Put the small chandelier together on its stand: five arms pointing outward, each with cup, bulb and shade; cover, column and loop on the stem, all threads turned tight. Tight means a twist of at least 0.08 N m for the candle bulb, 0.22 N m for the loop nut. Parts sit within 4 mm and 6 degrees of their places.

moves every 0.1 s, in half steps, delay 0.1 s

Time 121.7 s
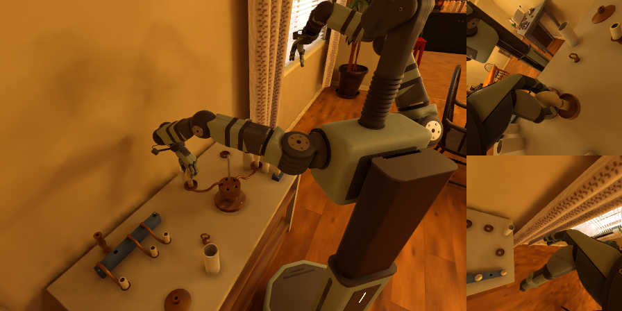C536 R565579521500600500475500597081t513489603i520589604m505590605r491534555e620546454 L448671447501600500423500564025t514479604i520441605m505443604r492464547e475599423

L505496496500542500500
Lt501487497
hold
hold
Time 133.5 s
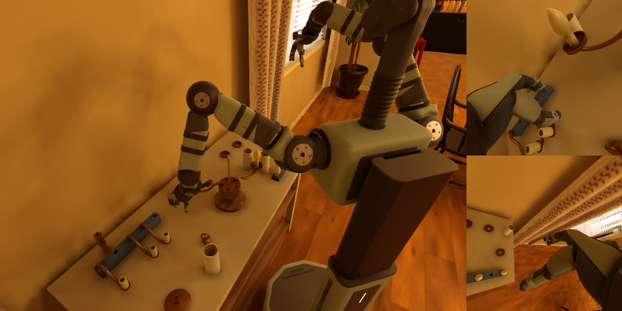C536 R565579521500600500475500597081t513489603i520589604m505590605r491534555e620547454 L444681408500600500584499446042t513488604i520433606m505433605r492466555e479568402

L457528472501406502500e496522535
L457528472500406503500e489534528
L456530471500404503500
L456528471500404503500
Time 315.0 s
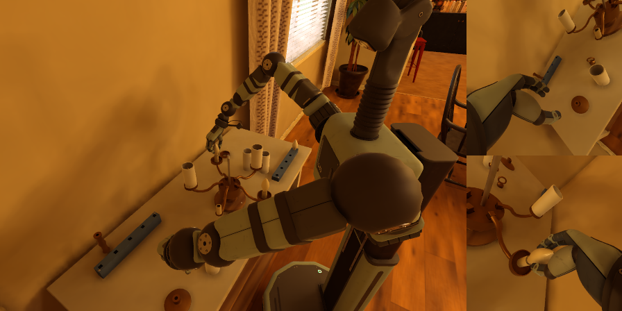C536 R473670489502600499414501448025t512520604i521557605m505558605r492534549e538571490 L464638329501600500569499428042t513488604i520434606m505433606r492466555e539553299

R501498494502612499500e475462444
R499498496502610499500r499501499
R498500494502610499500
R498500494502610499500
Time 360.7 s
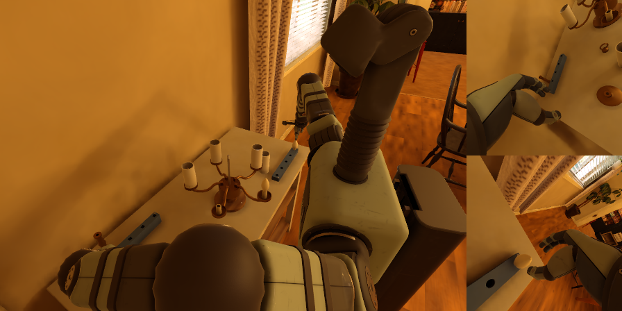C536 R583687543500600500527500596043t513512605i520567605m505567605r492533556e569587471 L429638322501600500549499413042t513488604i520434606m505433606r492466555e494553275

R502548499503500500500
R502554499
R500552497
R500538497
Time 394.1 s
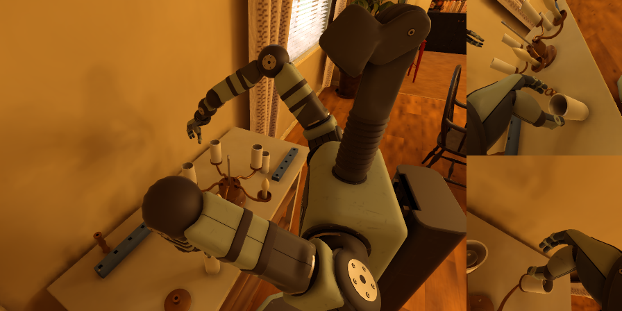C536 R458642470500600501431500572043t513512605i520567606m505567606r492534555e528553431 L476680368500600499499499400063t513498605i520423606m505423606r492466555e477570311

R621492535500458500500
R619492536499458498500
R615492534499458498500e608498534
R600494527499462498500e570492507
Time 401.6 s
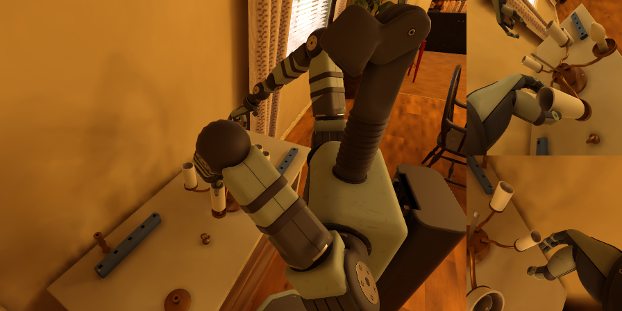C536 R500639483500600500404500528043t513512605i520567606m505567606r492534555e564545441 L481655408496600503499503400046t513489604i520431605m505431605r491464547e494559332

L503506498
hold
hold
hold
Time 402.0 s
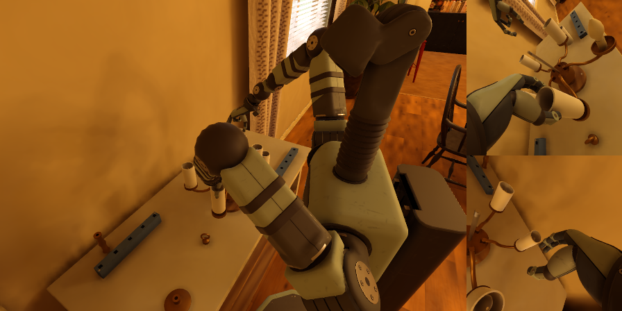C536 R500638483500600500404500528043t513512605i520567606m505567606r492534555e564545441 L481657408496600503499503400046t513489604i520431605m505431605r491464547e494561333

hold
hold
L502500496
L501502494
L501506494e488510497
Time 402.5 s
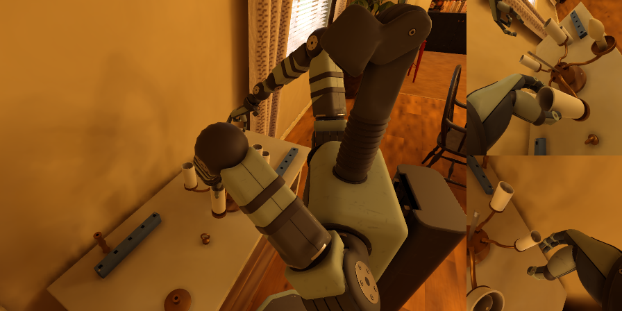C536 R500638483500600500404500528043t513512605i520567606m505567606r492534555e564545441 L481657408496600503499503400046t513489604i520431605m505431605r491464547e494561333

L501508494e482514493
L501510494e482516496
L500510497e486516498
L502508499e487514500
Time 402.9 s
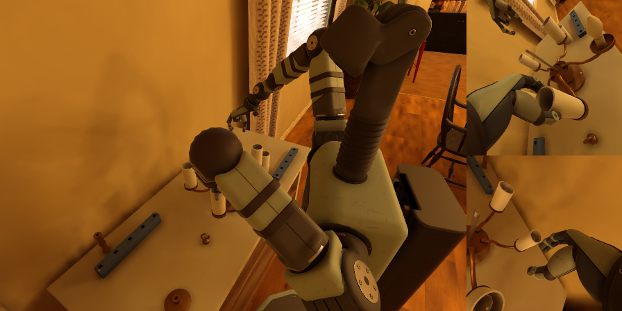C536 R500638483500600500404500528043t513512605i520567606m505567606r492534555e564545441 L481659408496600503499503400046t513489604i520431605m505431605r491464547e491563332

L503508500e492512503
L503508500
L503510500
L502506499
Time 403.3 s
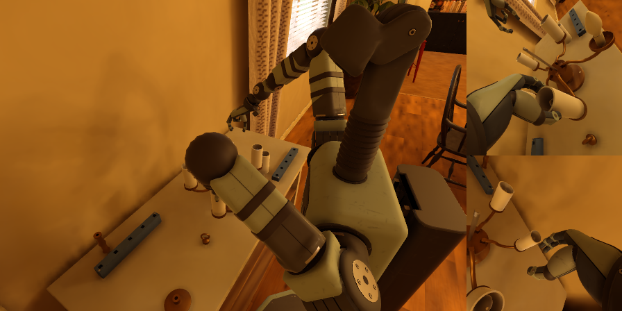C536 R500639483500600500404500528043t513512605i520567606m505567606r492534555e564545441 L481662408496600503499503400046t513489604i520431605m505431605r491464547e489565332

L503506498
L503506498
L500498497
hold
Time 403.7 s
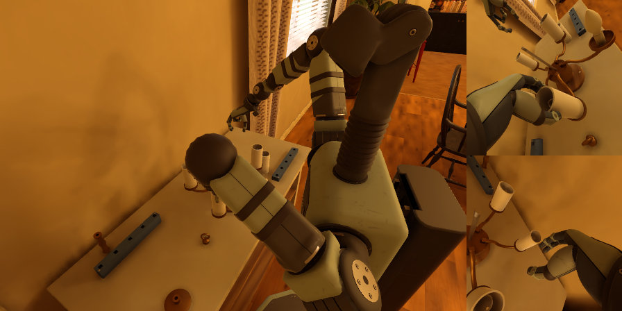C536 R501638483500600500404500528043t513512605i520567606m505567606r492534555e564545441 L481663409496600503499503400046t513489604i520431605m505431605r491464547e489566333

L502498499
L503498498
hold
hold
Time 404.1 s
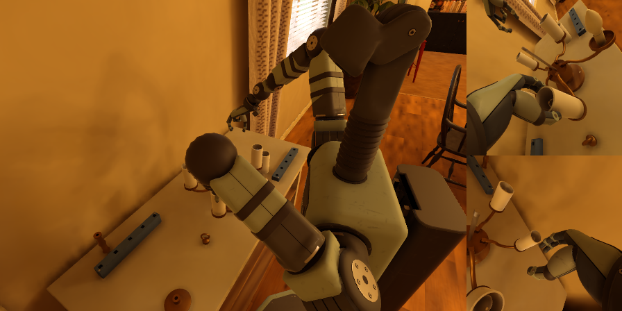C536 R500639483500600500404500528043t513512605i520567606m505567606r492534555e564545441 L481662409496600503499503400046t513489604i520431605m505431605r491464547e489566333

R506506508500502500500t500499500i500502500m500502500e485506506 Lt501489499i499505500m500506499
R510518520500504500500t500495500i500505500m500505500e470510510 Lt500496500i500502500m500502500
R514534539500506500500t500492500i500508500m500508500e458522521 L502496499t500501500i500499500m500499500
R522548556500508500500t500491500i500508500m500508500e452534533 L502494499
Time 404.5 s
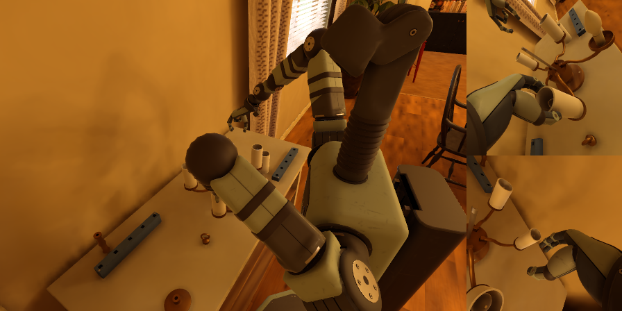C536 R501640485500600500404500529046t513510605i520569606m505569606r492534555e561545442 L481662408496600503499503400046t513490605i520430605m505431605r491464547e489566333

R533562570500512500500e463550550 L502484499i500499500m500499500
R541572574501514502500e485560564 L500472497t500501500i500499500m500499500
R554578562501514502500 L501456494t500503500i500497500m500497500
R567578543502514499500i500501500 L500442490t500507500i500494500m500494500r500501502
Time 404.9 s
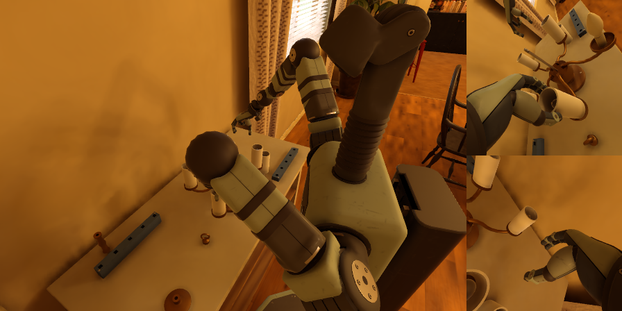C536 R507653499500600499407500536062t513502605i520576606m505576606r492534555e555555451 L481659409496600503499503400050t513491605i520429605m505430605r491464547e490564332

R579576516502514499500 L491434474500496500500t500507500m500494500r501502505
R586574495501514502500 L477436455499492498500r501501506
R582566483501514502500 L461452432500490497500t500502500r500501505
R571554482500510500500e507536522 L450468413500486497500r500500504
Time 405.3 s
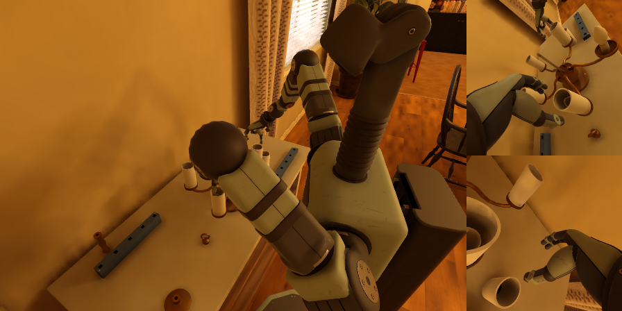C536 R523670505500600500411500546063t513501605i520577606m505577606r492534555e560565461 L479647404496600502502502400062t513498605i520423605m505423605r492466551e493555324

R549538486502506499500e495528516 L441482397499482498500
R532524489502504499500 L433490387499480498500
R515510494500504500500 L434494385499480498500
R508502497 L435494383499482498500
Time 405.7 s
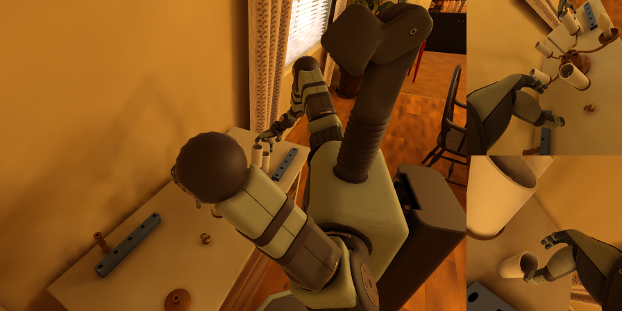C536 R534679503500600501414500551063t513501605i520577606m505577606r492534555e561570464 L466642384497600502514502401063t513499605i520423605m505423605r492466555e491551307

R504498499500500500500 L435492383497482500500
R502498499 L435492383497480500500
L435492386499480498500
L435492386499480498500
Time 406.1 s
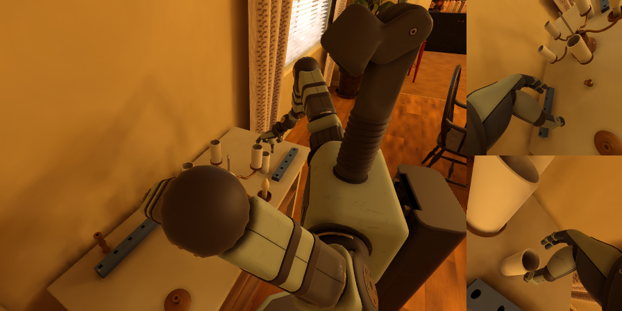C536 R535680502500600500414500551063t513501605i520577606m505577606r492534555e562571465 L452641359498600501528501404063t513499605i520423605m505423605r492466555e492550289

L434492385499480498500e505516434
L436494388499482498500
L444494402500484500500
L455494419500486500500
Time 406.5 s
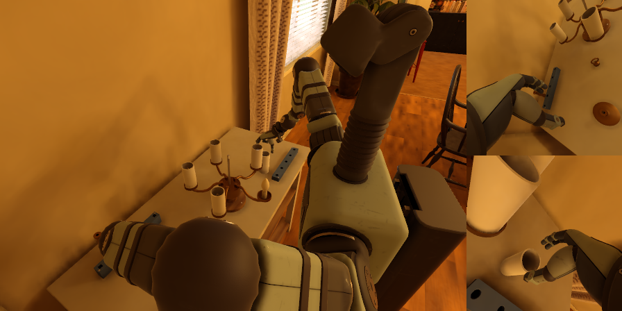C536 R535680502500600500414500551063t513501605i520577606m505577606r492534555e562571465 L438639336500600501541501409063t513499605i520423605m505423605r492466555e493553275

L470496443499490498500
L480498463499492498500
L491498482
hold
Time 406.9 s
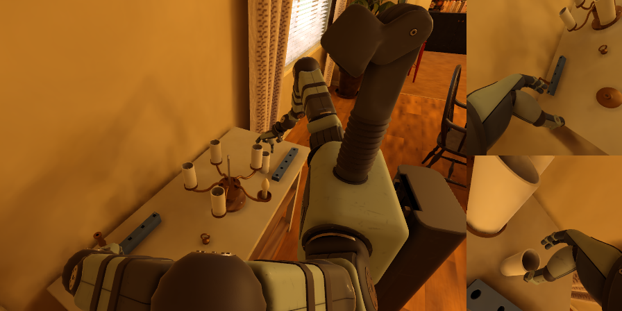C536 R535680502500600500414500551063t513501605i520577606m505577606r492534555e562571465 L430639323500600501548500412063t513499605i520423605m505423605r492466555e494555270

L500498497
hold
R502500499
R502508499
R502520499
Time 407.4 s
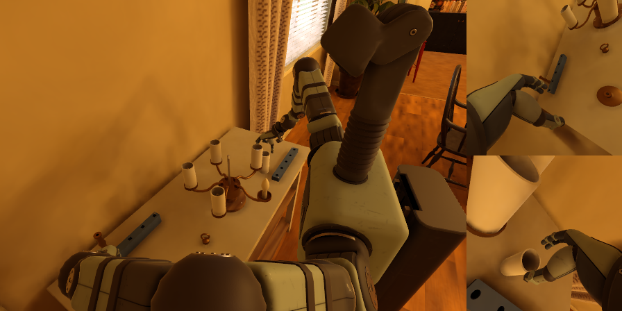C536 R535680503500600500414500551063t513501605i520577606m505577606r492534555e562571465 L430639322500600500549500413063t513499605i520423605m505423605r492466555e494555270

R501536502
R501544502
R501538502
R502524499
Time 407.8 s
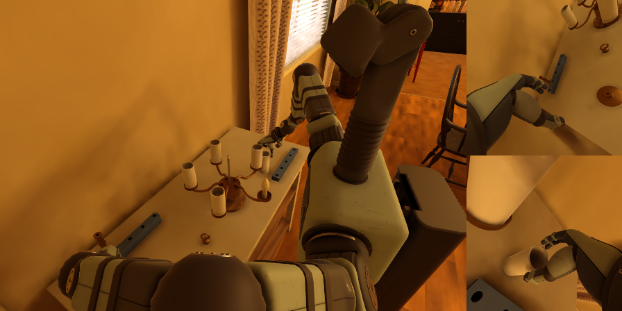C536 R535688503500600500414500551063t513501605i520577606m505577606r492534555e563577468 L430639322500600500549500413063t513499605i520423605m505423605r492466555e494555270

R500510497
hold
hold
hold
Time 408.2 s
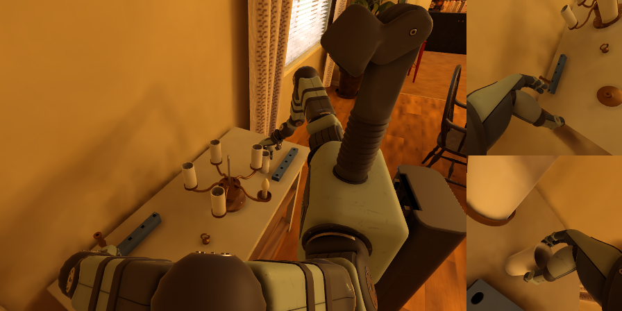C536 R535691503500600500414500551063t513501605i520577606m505577606r492534555e564580469 L430639322500600500549500413063t513499605i520423605m505423605r492466555e494555270

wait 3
R502498499
hold
hold
Rm500499500
Rt500504500i500496500m500495500
Rt500507500i500493500m500492500
Rt500510500i500490500m500490500
Rt500509500i500491500m500495500
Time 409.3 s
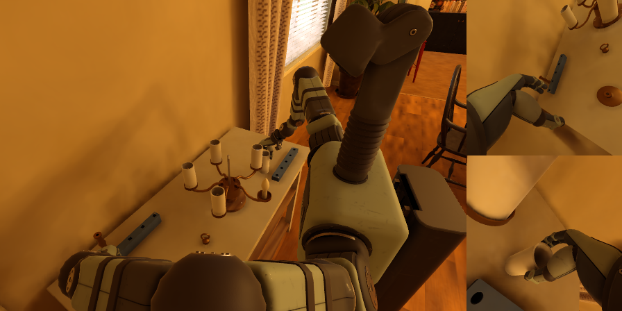C536 R535691503500600500414500551056t513505605i520573606m505572606r492534555e564580469 L430639322500600500549500413063t513499605i520423605m505423605r492466555e494555270

Rt500497500i500496500m500496500
Rt500501500i500500499m500497499
Rt501508499i500498499m500495498r500500499
Rt501516498i499496499m500494498r500500497
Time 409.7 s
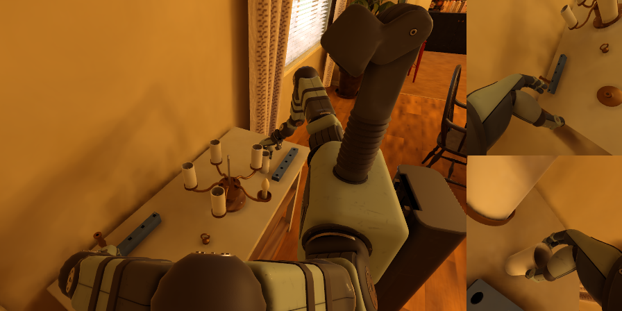C536 R535691503500600500414500551049t512506605i520567605m505567606r492534555e564580469 L430639322500600500549500413063t513499605i520423605m505423605r492466555e494555270

Ri499494500
R502494499t500515499i499491500m500491499r500500498
R502486499r500500498
R502476499m500491498r500500498
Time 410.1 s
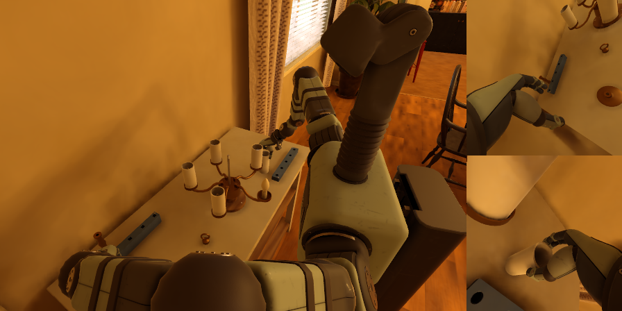C536 R535691503500600500414500551046t513509604i520568605m505567605r492534553e564580469 L430639322500600500549500413063t513499605i520423605m505423605r492466555e494555270

R502458496t501516498r500500498
R502440496
R500432497i500493499r500500498
R500432497
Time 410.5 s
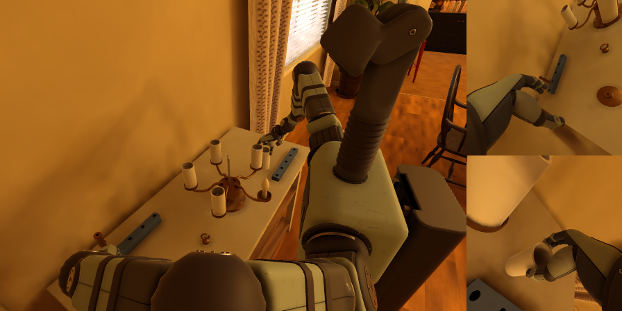C536 R535683503500600500414500551046t513508605i520566606m505566605r492534550e562573466 L430639322500600500549500413063t513499605i520423605m505423605r492466555e494555270

R502446499
R502462499t500516498r500501498
R502480499
hold
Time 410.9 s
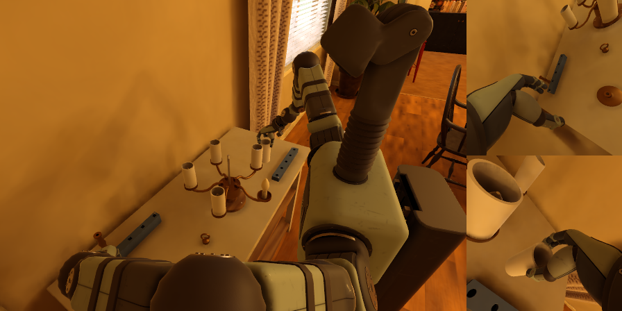C536 R535672503500600500414500551046t513508605i520566606m505566605r492534548e560565461 L430639322500600500549500413063t513499605i520423605m505423605r492466555e494555270

hold
Rr499501500
hold
B500501497
B500502490
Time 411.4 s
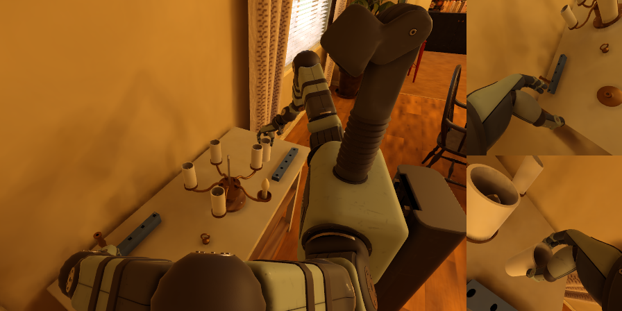C536 R535671503500600500414500551046t512508605i520566606m505566605r491535547e560565461 L430639322500600500549500413063t513499605i520423605m505423605r492466555e494555270

B499505478
B499508466
B499511456
B499513447
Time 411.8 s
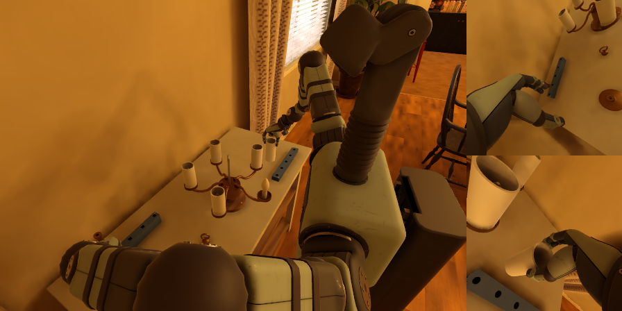C536 R544671504500600500417500556046t512508605i520566606m505566605r491536547e566565459 L428639329500600500544500410063t513499605i520423605m505423605r492466555e489555272

B499514438
Rt502516499i499493499 B499516430
B499517426
B499518422
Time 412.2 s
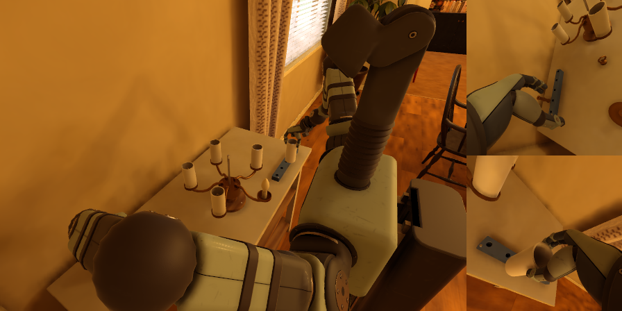C536 R571671500500600500429500570046t512508605i520566606m505566605r491536547e585565452 L426639348501600500527500404063t513499605i520423605m505423605r492466555e477555282

B499519420
B499519421
B499518422
B499517426
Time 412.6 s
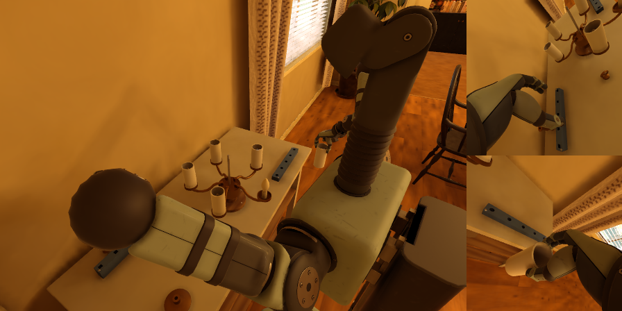C536 R606671488500600500447500585046t513508605i520566605m505566605r491536547e608565439 L429639374501600500504500400063t513499605i520423605m505423605r492466555e463555298

B499516432
B499515439
B499512447
B499510456
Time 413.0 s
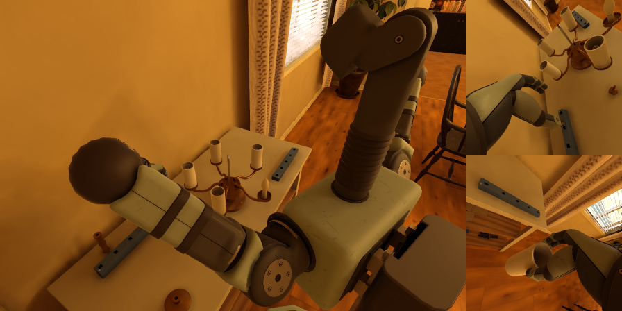C536 R633671471500600500466500594046t513508605i520566605m505566605r491536547e625565422 L437639396501600500483500401063t513499605i520423605m505423605r492466555e454555315

B499508467
Rt500516498m500493499 B500505478
B500502490
hold
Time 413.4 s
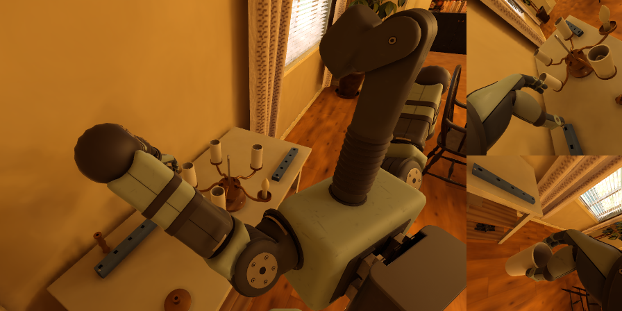C536 R645671461500600500476500597046t513508605i520566605m505566605r491536547e632565413 L442639406501600500473500404063t513499605i520423605m505423605r492466555e451555324

hold
hold
hold
hold
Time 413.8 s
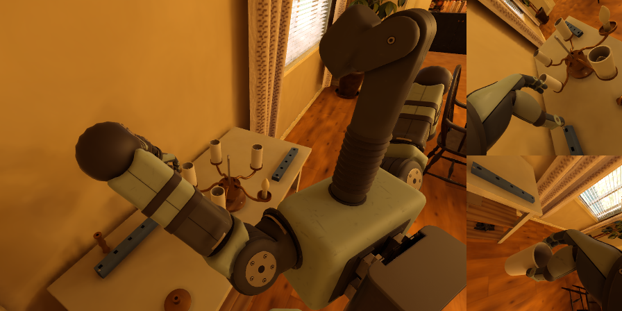C536 R645671460500600500476500597046t513508605i520567605m505566606r491536547e633565413 L443639407500600500473500404063t513499605i520423605m505423605r492466555e451555324

hold
R487494502500508500500
R472492509500518500500
R449486518500530500500
R426480525500544500500
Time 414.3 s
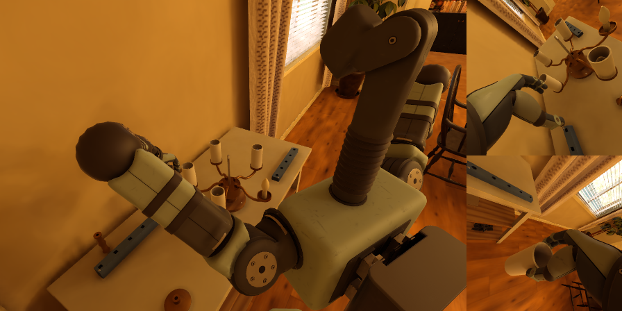C536 R643671462500600500482500598046t513508605i520567605m505566606r491536547e630563413 L443638407500600500473500404063t513499605i520423605m505423605r492466555e451555324

R407474532500554500500
R398474537500562497500
R393474540502566499500
R393474540500566500500
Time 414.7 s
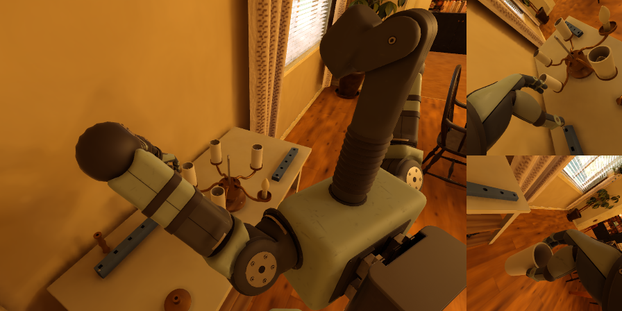C536 R625666469500600500519500598046t513508605i520567605m505566606r491536547e608556416 L443639407500600500473500404063t513499605i520423605m505423605r492466555e451555324

R389470543500568500500
R388468544500572500500
R387462547503568500500
R394454549503556500500
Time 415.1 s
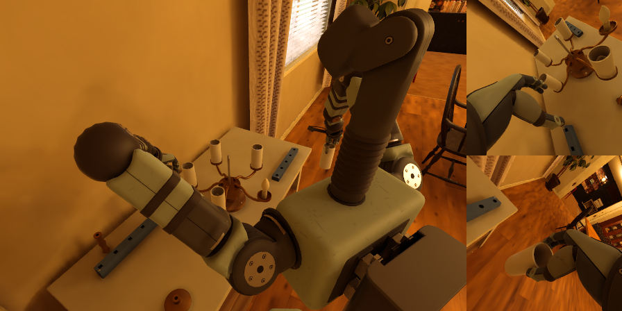C536 R600661478500600499563500577046t513508605i520567605m505566606r491536547e579557416 L442639407501600500473500404063t513499605i520423605m505423605r492466555e451555324

R403446540503538500500
R410440527501518502500
R418440501501496502500
R422444473501476502500
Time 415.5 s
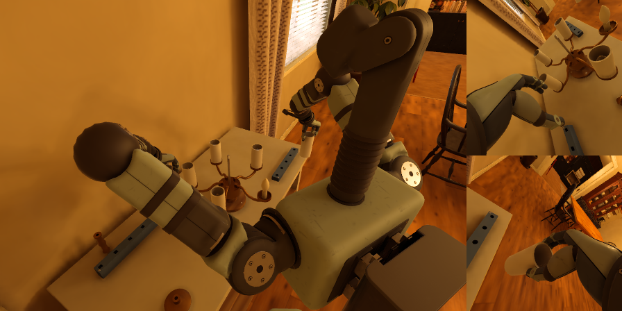C536 R578651487500600501583500556046t513508605i520567605m505566606r491536547e565561413 L442639407501600500473500404063t513499605i520423605m505423605r492466555e451555324

R426456441501460502500
R426468418500448500500
R426478401498442501500e505446424
R425482393498440501500e527448435
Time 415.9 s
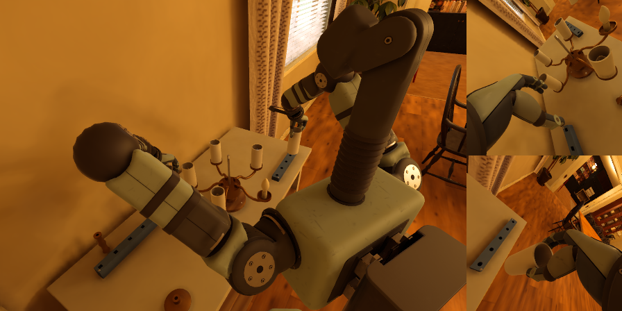C536 R562642476499600501566499575046t513509605i520567605m505566606r491536547e561552400 L442639407501600500473500404063t513499605i520423605m505423605r492466555e451555324

R425482393501440502500e537452442
R428482397501440502500e541460452
R427482395498440501500e543468461
R428480397498440501500e542474469
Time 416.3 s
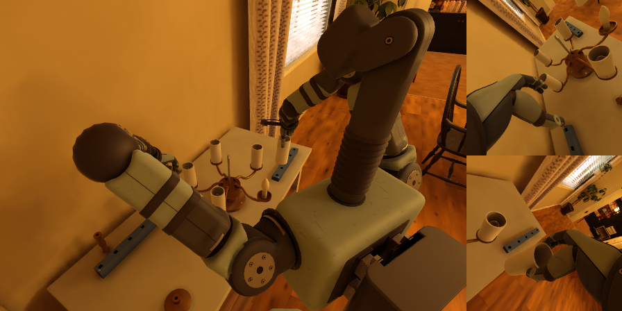C536 R545638454499600502527499596046t513509605i520567605m505566606r491536547e568541386 L442639407501600500473500404063t513499605i520423605m505423605r492466555e451555324

R434482405498446501500e537480480
R443486417498454501500e534488499
R460490440498466501500e527496512
R475492464498478501500e518500514
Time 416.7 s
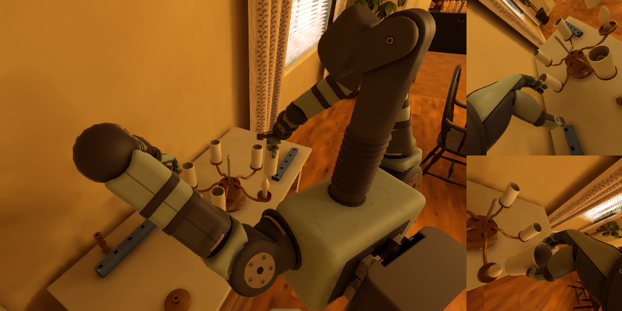C536 R531635433498600500487500599046t513508605i520567605m505566606r491536547e576537381 L442639407501600500473500404063t513499605i520423605m505423605r492466555e451555324

R487496480500488500500e511502514
R496498488500494500500e508504517
hold
R503498498
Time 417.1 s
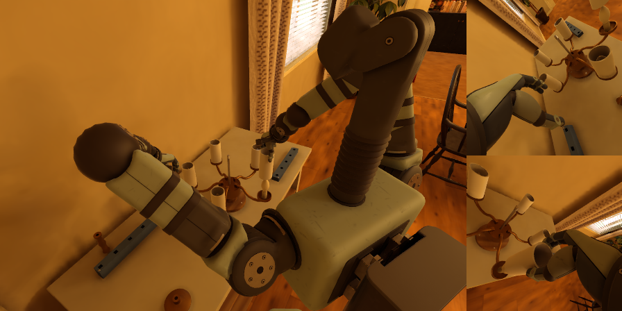C536 R526634428498600500476500597046t513508605i520567605m505566606r491536547e579537383 L442639407501600500473500404063t513499605i520423605m505423605r492466555e451555324

hold
hold
hold
hold
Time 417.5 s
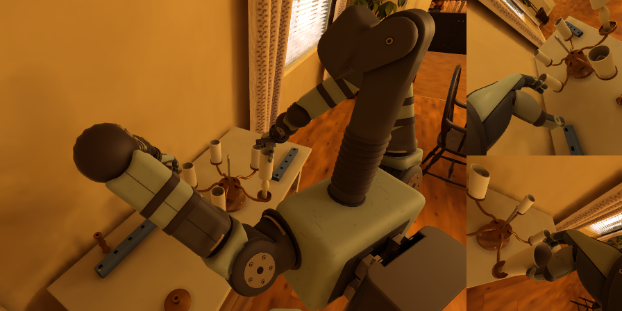C536 R526634428498600500476500597046t513508605i520567605m505566606r491536547e580537384 L442639407501600500473500404063t513499605i520423605m505423605r492466555e451555324

hold
R504498499
R507500500
hold
hold
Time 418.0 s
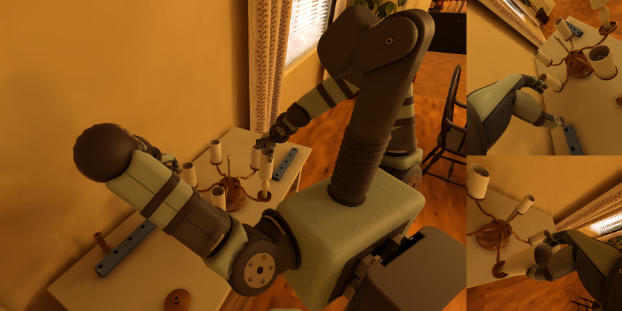C536 R527634428498600500476500597046t513508605i520567605m505566606r491536547e580537384 L442639407501600500473500404063t513499605i520423605m505423605r492466555e451555324

hold
R504502499e501504512
R507508500501500502500e501506522
R510522500e494512532
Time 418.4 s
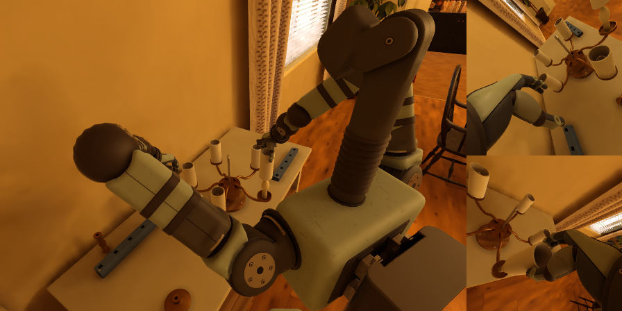C536 R527634428498600500476500597046t513508605i520567605m505566606r491536547e580537384 L442639407501600500473500404063t513499605i520423605m505423605r492466555e451555324

R510538500503500500500e478518534
R506556501
R502566499
R502570499
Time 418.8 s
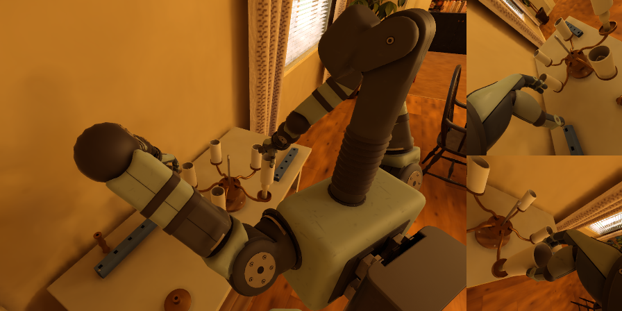C536 R528642428498600501476499597046t513508605i520567605m505566606r491536547e576540391 L442639407501600500473500404063t513499605i520423605m505423605r492466555e451555324

R502566499
R502548499
R503530498
R504514499
